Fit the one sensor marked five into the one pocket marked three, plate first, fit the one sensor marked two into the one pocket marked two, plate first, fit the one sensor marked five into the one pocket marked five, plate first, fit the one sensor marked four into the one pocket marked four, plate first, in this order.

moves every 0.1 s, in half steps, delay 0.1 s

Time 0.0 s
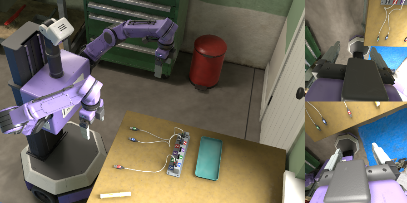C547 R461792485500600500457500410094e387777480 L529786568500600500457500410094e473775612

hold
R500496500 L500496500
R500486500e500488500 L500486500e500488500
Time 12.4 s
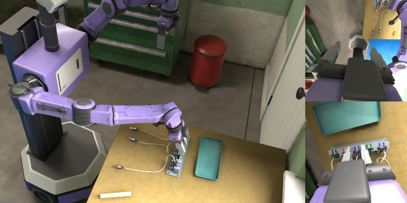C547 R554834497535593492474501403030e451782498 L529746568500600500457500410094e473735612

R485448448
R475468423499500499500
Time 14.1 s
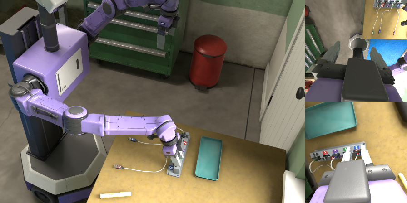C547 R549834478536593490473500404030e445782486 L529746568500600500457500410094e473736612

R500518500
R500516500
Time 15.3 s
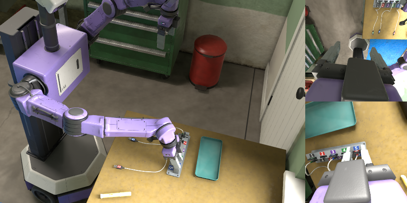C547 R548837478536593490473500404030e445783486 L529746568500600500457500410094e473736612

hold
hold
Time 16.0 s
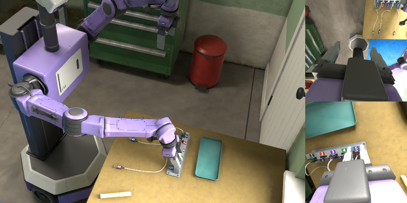C547 R548837478536593490473500404025e445783486 L529746568500600500457500410094e473736612

R500482500
R500474500
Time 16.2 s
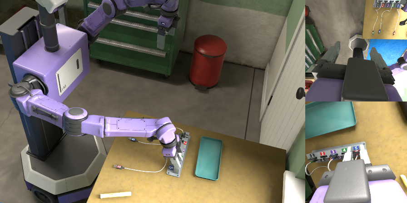C547 R549836478536593490473500404025e445783486 L529746568500600500457500410094e473736612

R500464500
R500456503
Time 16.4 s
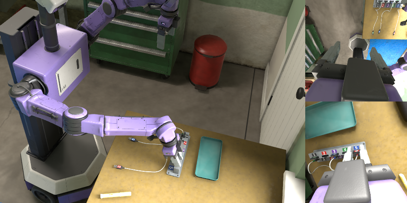C547 R549833478536593490473500404025e445782486 L529746568500600500457500410094e473736612

R506442508
R511434518
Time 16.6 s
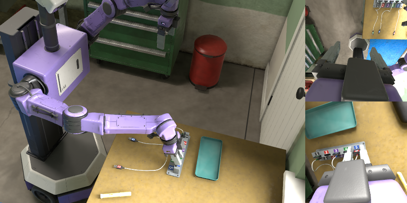C547 R549829478536593490473500404025e445780487 L529746568500600500457500410094e473736612

R518442546
R525460574
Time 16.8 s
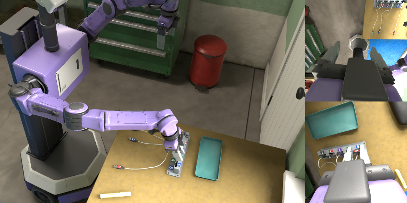C547 R550823480536593490473500404025e447778491 L529746568500600500457500410094e473736612

R530480601
R532494610
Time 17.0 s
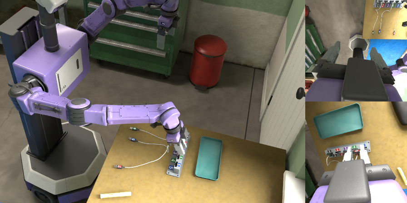C547 R552821488536593490473500404025e449777496 L529746568500600500457500410094e473736612

R529512608e527514565
R521526592499500499500e524518548
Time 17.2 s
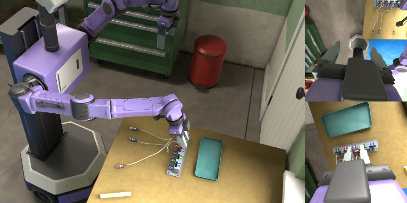C547 R555821498536593490473500404025e452778503 L529746568500600500457500410094e473736612

R513540563
R505544537
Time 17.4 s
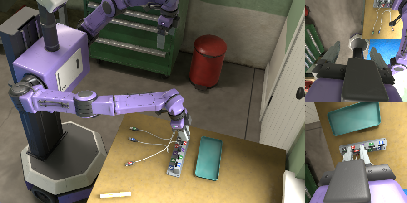C547 R557824505536593489473500404025e453780506 L529746568500600500457500410094e473735612

R501536514
R499522504
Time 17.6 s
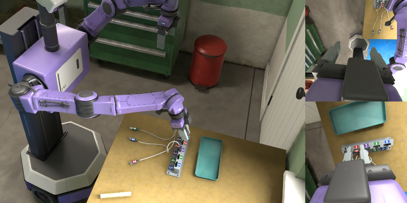C547 R557828507536593489473500404025e453781505 L529746568500600500457500410094e473735612

hold
hold
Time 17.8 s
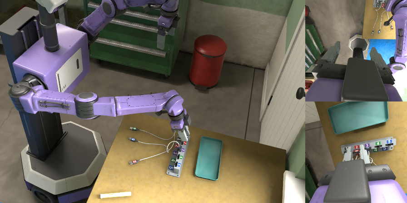C547 R557829507536593490473500404025e453781505 L529746568500600500457500410094e473735612

hold
R500502500501502501500 L500500500
R500504500502502504500
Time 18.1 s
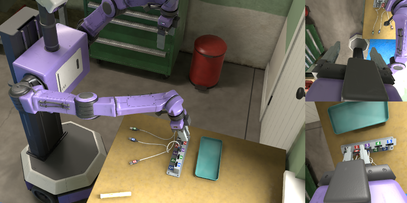C547 R557829507536593490473500404025e453781505 L529746568500600500457500410094e473735612

R500510500
R500514500
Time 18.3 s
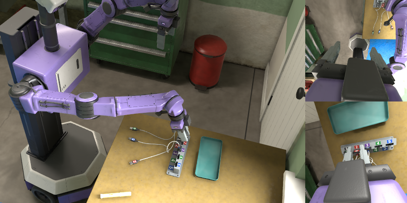C547 R557829507535593490472500404025e454782507 L529746568500600500457500410094e473735612

R500520500
R500522500
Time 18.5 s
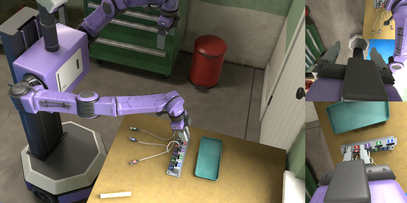C547 R557831507535593490472500404025e454783507 L529746568500600500457500410094e473735612

R500526500
R500526500
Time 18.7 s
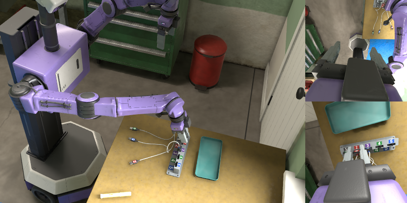C547 R557833507535593490472500404025e454783507 L529746568500600500457500410094e473735612

R500524500
R499518499
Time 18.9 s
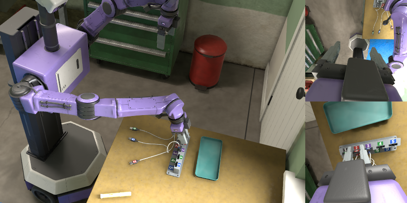C547 R557835507535593490472500404025e454784506 L529746568500600500457500410094e473735612

R499514499
R500508500
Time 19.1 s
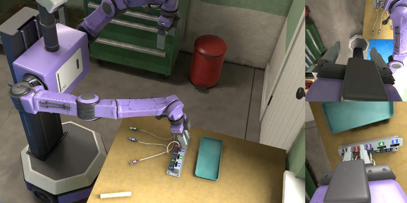C547 R557836507535593490472500404025e454784506 L529746568500600500457500410094e473735612

hold
hold
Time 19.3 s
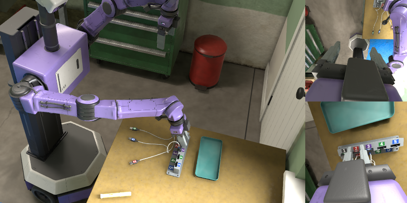C547 R557837506535593490472500404025e454784506 L529746568500600500457500410094e473735612

hold
R500504500500500500510
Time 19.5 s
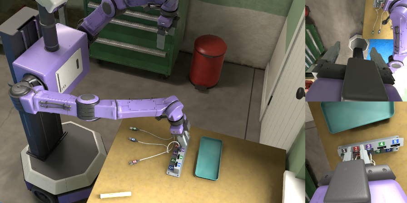C547 R557837507535593490472500404025e454785506 L529746568500600500457500410094e473735612

R500504500500500500505
hold
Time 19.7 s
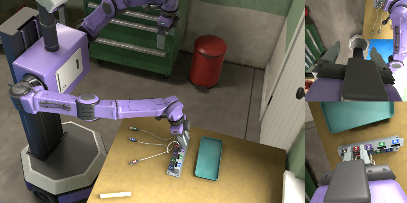C547 R557837507535593490472500404031e454785506 L529746568500600500457500410094e473735612

hold
hold
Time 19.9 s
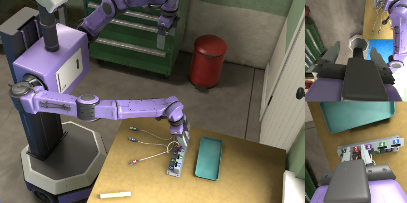C547 R557837506535593490472500404030e454785506 L529746568500600500457500410094e473735612

hold
R500494500
R500488500
R500476500
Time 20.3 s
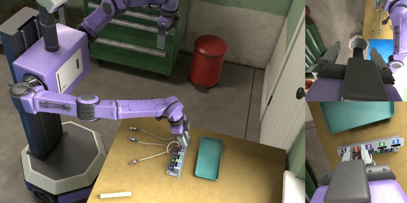C547 R557837506535593490472500404030e454784506 L529746568500600500457500410094e473735612

R500466500
R498452496
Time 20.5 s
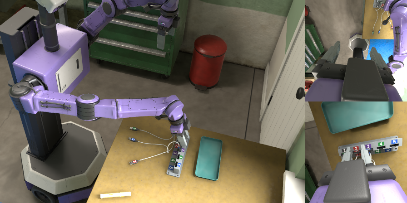C547 R557834506535593490472500404030e454783506 L529746568500600500457500410094e473735612

R497446489501500501500
R492452473
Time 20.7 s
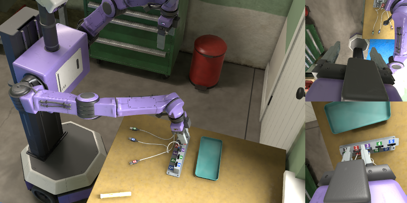C547 R557830506535593490472500404030e454782507 L529746568500600500457500410094e473735612

R487468461
R485494454500498503500
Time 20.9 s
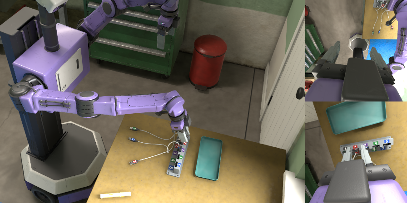C547 R556826503534593490472500404030e453780505 L529746568500600500457500410094e473735612

R487520458
R490538472e496518472
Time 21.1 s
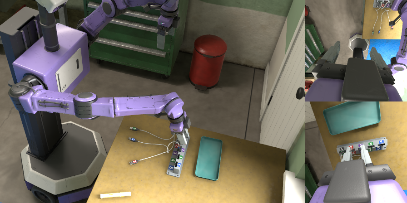C547 R554827499534594491473500404030e452780503 L529746568500600500457500410094e473735612

R495540485
R497528494
